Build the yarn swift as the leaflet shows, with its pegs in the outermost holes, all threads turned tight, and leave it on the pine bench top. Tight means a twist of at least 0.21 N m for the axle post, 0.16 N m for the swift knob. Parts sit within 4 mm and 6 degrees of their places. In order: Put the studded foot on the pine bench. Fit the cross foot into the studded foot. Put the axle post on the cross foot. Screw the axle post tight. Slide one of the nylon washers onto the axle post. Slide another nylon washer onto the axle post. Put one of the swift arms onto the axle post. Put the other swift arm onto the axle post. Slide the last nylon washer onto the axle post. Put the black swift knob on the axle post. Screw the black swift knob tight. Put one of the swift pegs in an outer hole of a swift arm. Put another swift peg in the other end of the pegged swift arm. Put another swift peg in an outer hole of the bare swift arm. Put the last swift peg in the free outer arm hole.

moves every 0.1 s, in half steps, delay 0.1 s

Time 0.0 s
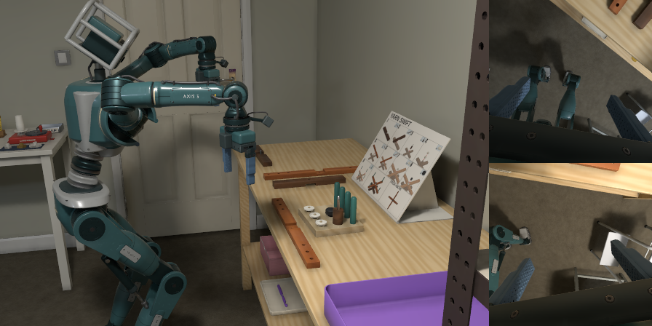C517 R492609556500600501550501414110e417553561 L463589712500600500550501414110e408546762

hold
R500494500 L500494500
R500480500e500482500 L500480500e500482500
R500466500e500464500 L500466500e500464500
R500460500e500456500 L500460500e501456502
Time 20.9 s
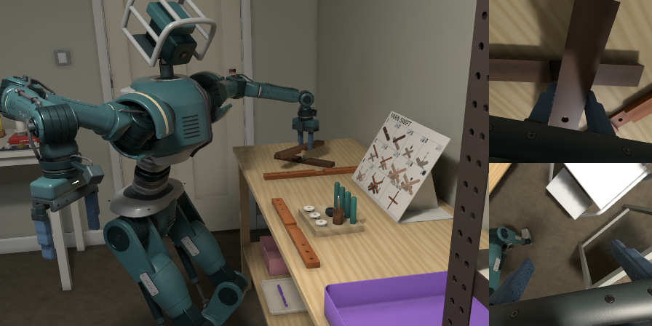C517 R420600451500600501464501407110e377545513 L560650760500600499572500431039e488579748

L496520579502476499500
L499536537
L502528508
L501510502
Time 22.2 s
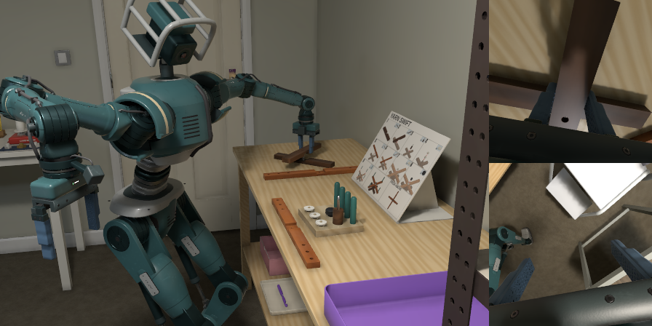C517 R420600451500600501464501407110e377545513 L563658769500600500581500442039e496577745

L502506495
hold
hold
hold
L500500500
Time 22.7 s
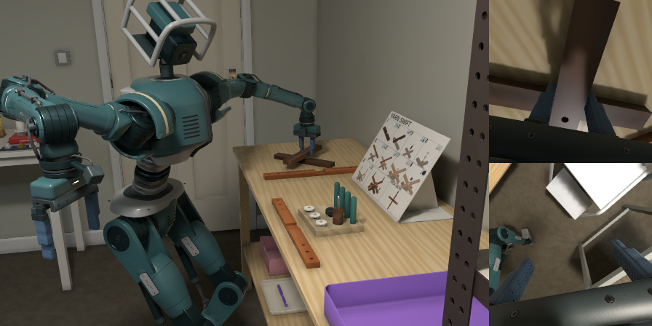C517 R420600451500600501464501407110e377545513 L564659768500600500581500442039e497577744

L500500500500498500500
L499502498
L499502498
L498504501
L498506501
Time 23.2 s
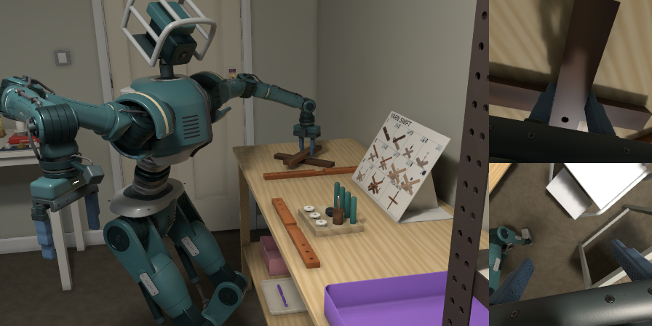C517 R420600451500600501464501407110e377545513 L563660768500600500582500442039e497577744

L500508500
L500510500
L500512500
L500512500
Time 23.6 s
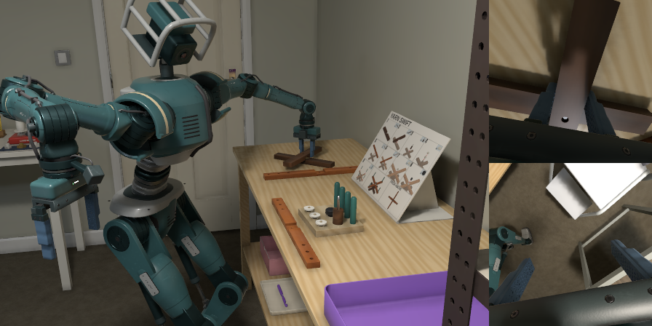C517 R420600451500600501464501407110e377545513 L563662768500600500582500442039e498578744

L500508500
L500504500
L500502500
hold
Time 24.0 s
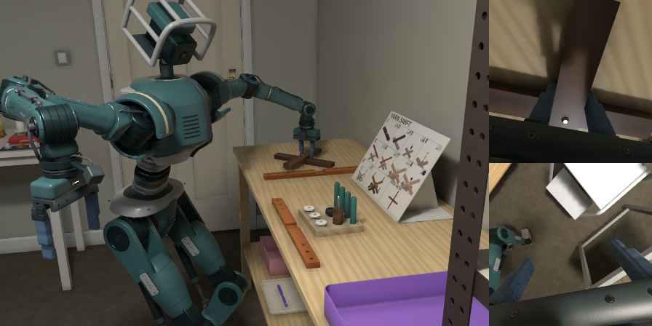C517 R420600451500600501464501407110e377545513 L563663768500600500582500442039e499578744

L500500500
hold
L499502498
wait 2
L502502499500500500500
L500504500
L500506500
L500500500
hold
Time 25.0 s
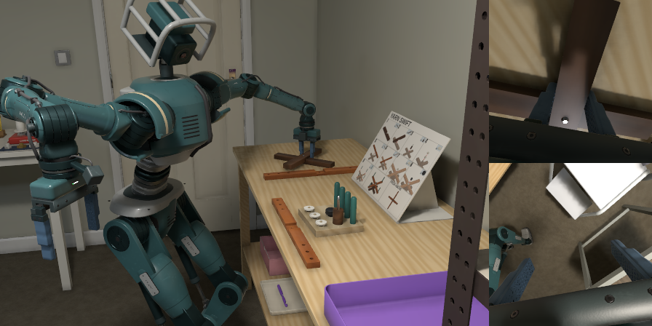C517 R419601451500600501464501407110e377545513 L563664768500600501582500442039e499578743

hold
hold
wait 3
L502498499
L502496499
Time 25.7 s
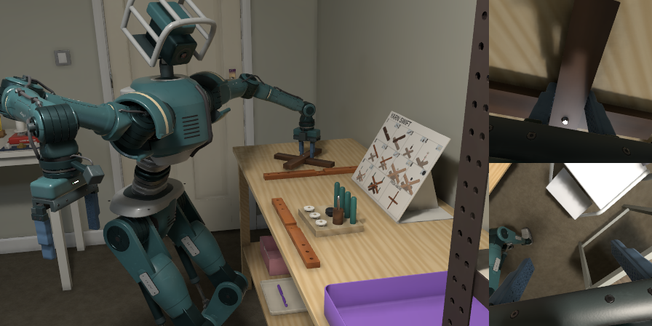C517 R420600451500600500464501407110e377545513 L563664768500600500582500442039e499578744

hold
hold
L501500502
hold
L500502500
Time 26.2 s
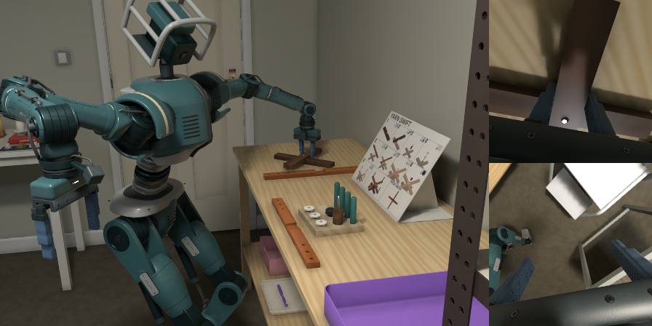C517 R420600451500600500464501407110e377545513 L564663768500600500582500442039e499578743

hold
hold
L499500498502500499500
L499500498
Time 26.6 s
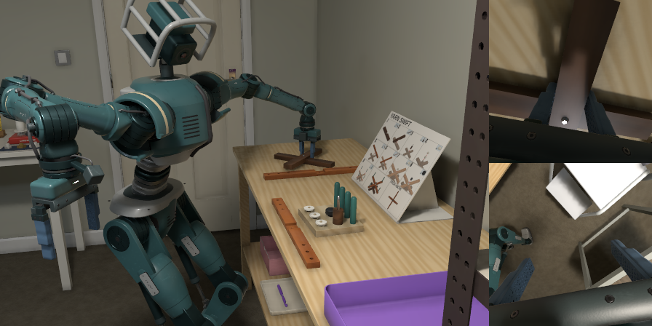C517 R420600451500600500464501407110e377545513 L564664768500600501582500442039e499578743

hold
hold
L501500502
hold
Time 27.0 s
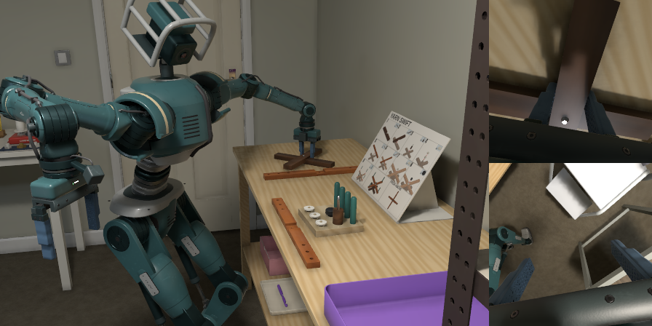C517 R420600451500600500464501407110e377545513 L564664768501600501582500442039e499578744

L500502500
L500504500
L500508500
L500510500
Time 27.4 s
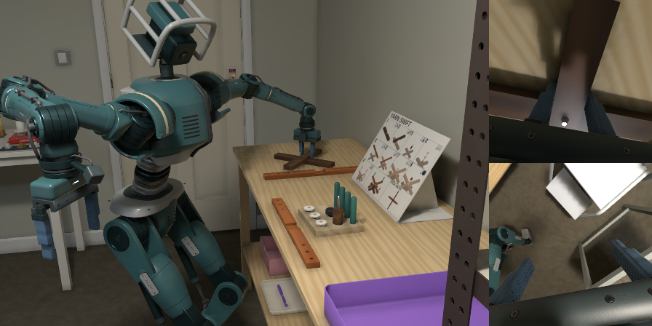C517 R420600451500600501464501407110e377545513 L564665768501600501582500442039e499578743

L500510500
L500506500
hold
hold
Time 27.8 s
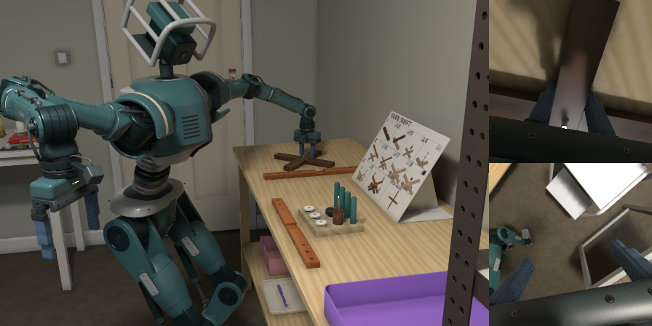C517 R419600451500600501464501407110e377545513 L564666768500600501582500442039e501578743

L500500500500500500500
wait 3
L500500500500500500519
hold
hold
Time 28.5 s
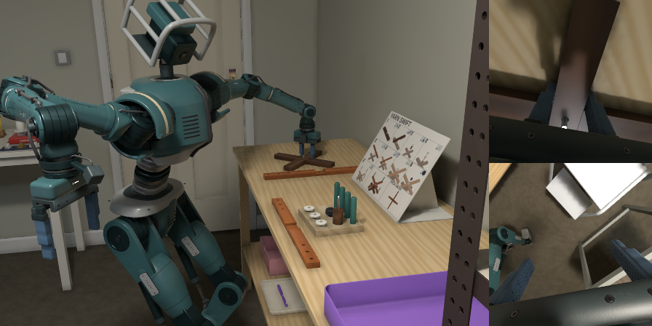C517 R420600451500600501464501407110e377545513 L564666768500600501582500442043e500578743

hold
hold
hold
L500496500
L500488500
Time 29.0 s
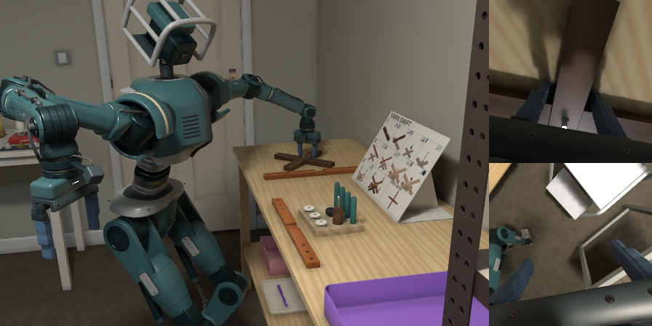C517 R420600451500600501464501407110e377545513 L564666768500600501582500442058e500578743

L500476500
L499468498500500500494
L498458488
L500450470
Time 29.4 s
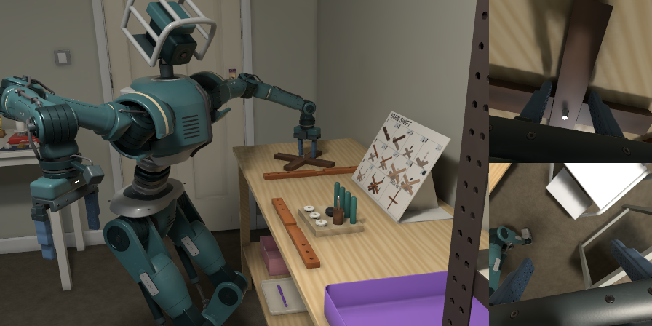C517 R420600451500600500464501407110e377545513 L564661768500600501582500442052e498578744

L503454433500502500500
L506462395500504500500
L507468376500506500500
L504468376
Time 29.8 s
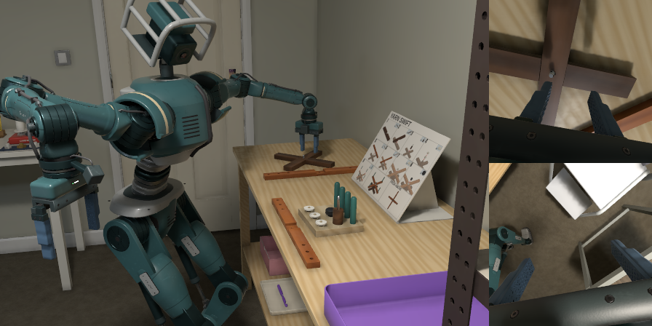C517 R420600451500600500464501407110e377545513 L564652751501600501580500441052e491577747

L503470374498504501500
L505472373498504501500
L505474373498506501500
L505474373
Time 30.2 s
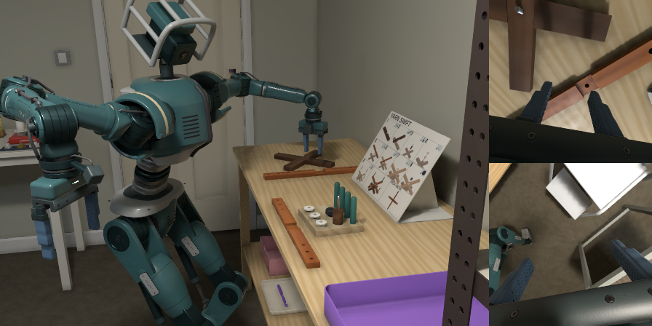C517 R420600451500600500464501407110e377545513 L565645726501600501579500438052e493577746

L505474373498504501500
L506476370500506500500
L505478373500506500500
L504480371498504501500e567486456
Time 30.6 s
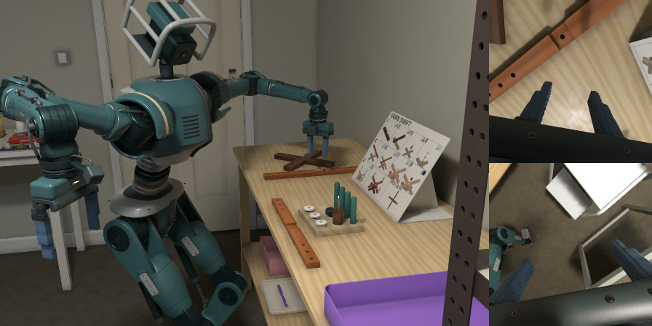C517 R420600451500600500464501407110e377545513 L566640699501600501576500435052e502575742

L505480373498504501500e570478449
L507480372498504501500
L506482370498504501500
L506484370498504501500
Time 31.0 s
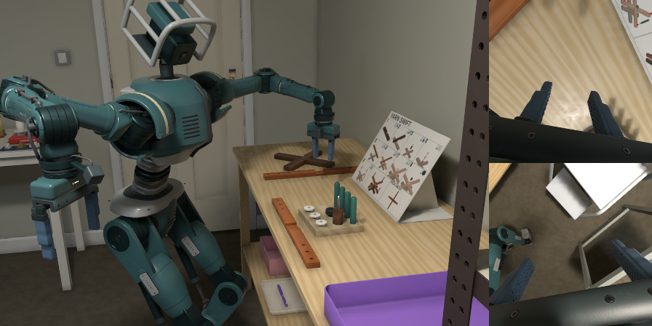C517 R420600451500600500464501407110e377545513 L567636672500600501574501433052e517571731

L505484373499506498500
L504484371499506498500
L504488371498504501500e559486401
L504490371498504501500e551486396
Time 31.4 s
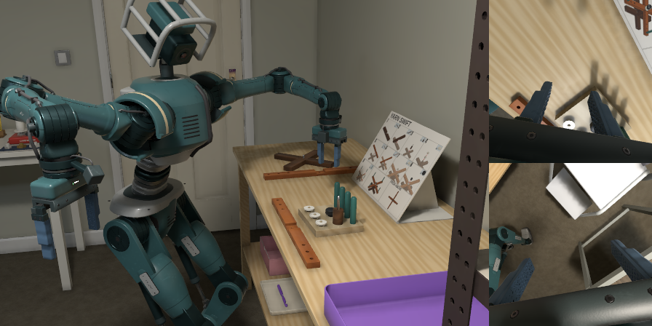C517 R420600451500600500464501407110e377545513 L567633646500600501572500430052e531569714

L505490373500504500500e541488394
L504490371499506498500e534494389
L505492373497506499500e526496387
L506496370498504501500
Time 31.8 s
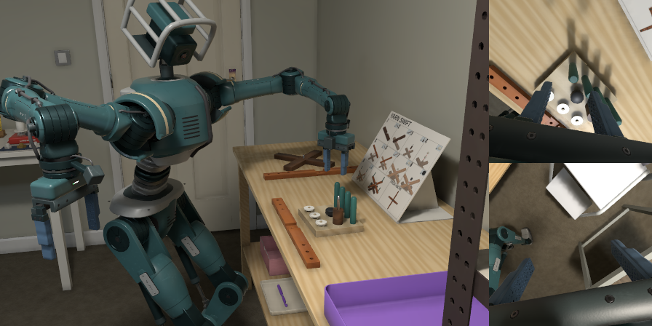C517 R420600451500600500465501407110e377545513 L568631619500600501569500428052e540567692

L505502373500504500500
L503512381500506500500
L502530422
L503544467
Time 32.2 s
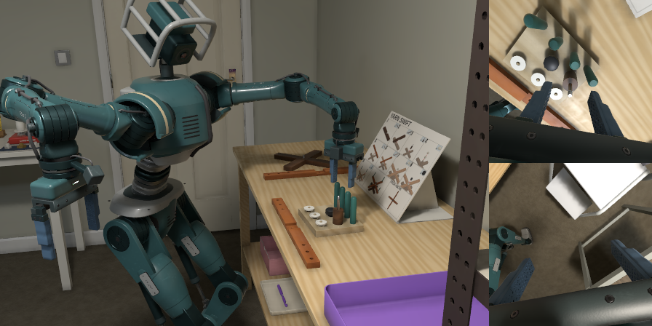C517 R420601451500600500464501407110e377545513 L568632594499600501567501426052e542569666

L504534495
hold
hold
hold
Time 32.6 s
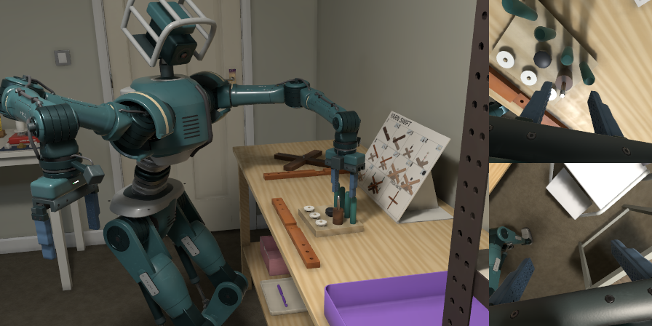C517 R420600451500600500464501407110e377545513 L569638592500600500567501426052e542572661

hold
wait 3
L498508501
L494518501
L491530500
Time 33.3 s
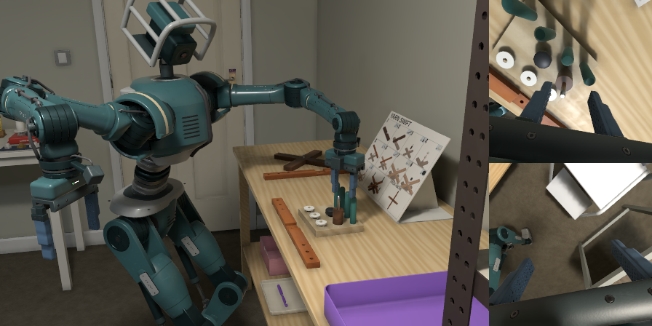C517 R420600451500600501464501407110e377545513 L569639592500600500567500426052e542573661

L488534499
L488538499e500510500
L488538499
L490540498
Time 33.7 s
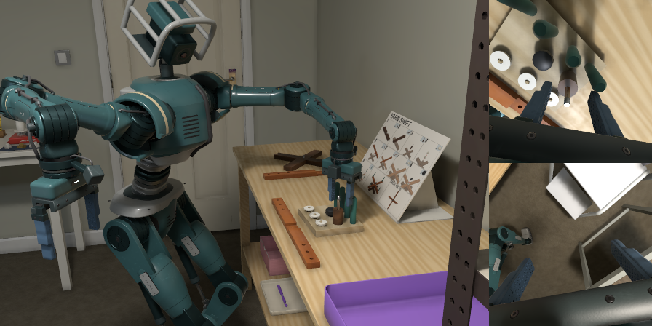C517 R420600451500600501464501407110e377545513 L566646592500600500567500426052e542575662

L494540501
L498538501
L500538500
L499530498
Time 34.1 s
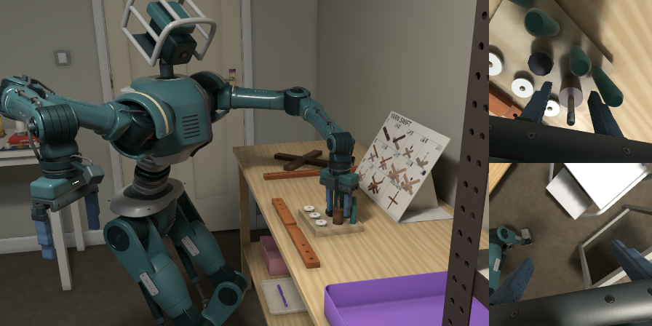C517 R420600451500600500464501407110e377545513 L565654592500600500567501426052e542579661

L500522500
L500510500
hold
hold
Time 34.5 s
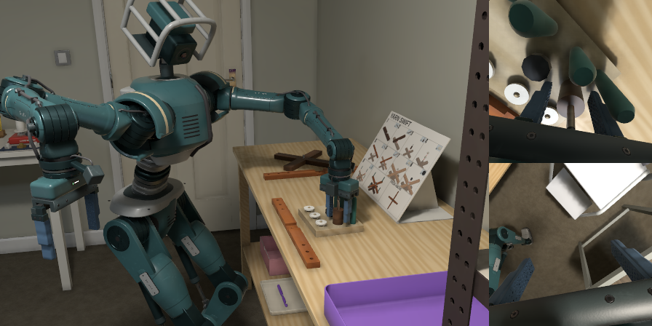C517 R420600451500600501464501407110e377545513 L565658592500600500567500426052e541582660

L500500500500500500460
L500500500500500500460
L500500500500500500460
L500500500500500500461
hold
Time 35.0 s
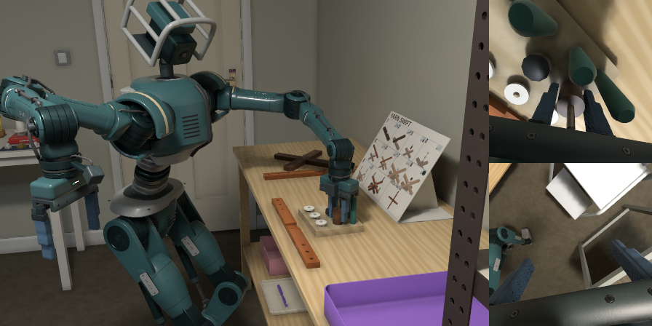C517 R420600451500600501464501407110e377545513 L565658592500600500567500426032e541582660

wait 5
L499500498
hold
hold
hold
L500492500
L500484500
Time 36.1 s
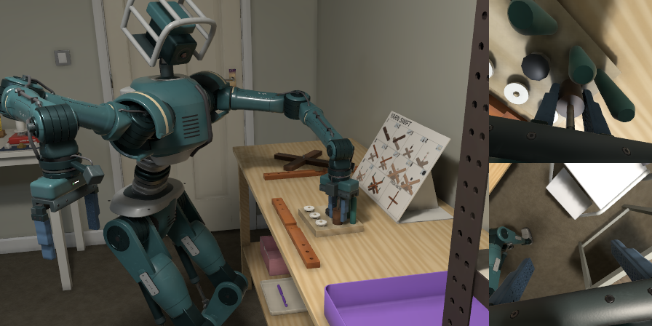C517 R420600451500600501464501407110e377545513 L565658592500600500567500426031e541582660

L500474500
L500466500500498500500
L499450503500496500500
L495438512500492500500e505460522
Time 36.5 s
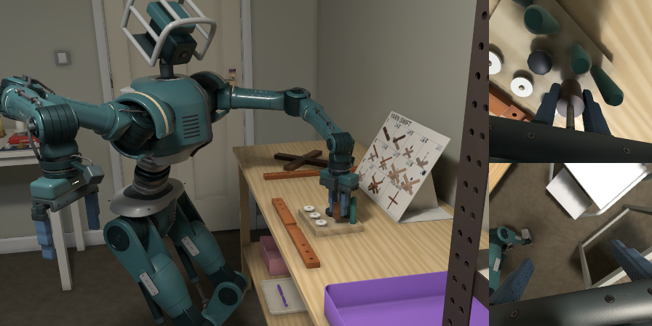C517 R420600451500600501464501407110e377545513 L565652592500600500568500426031e542580661

L483436545498480496500e507454560
L466448581495470496500e505456599
L458470608495464496500
L454484619495464496500
